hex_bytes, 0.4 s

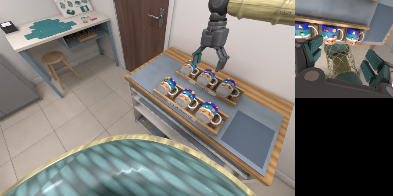R 274 348 451, 7 96 -28, 61 -27 -75, 100. Base. Camera 1441, 0 80 61, 100 0 0

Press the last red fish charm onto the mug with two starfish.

7F37ED7E17EB8038081C4800800800
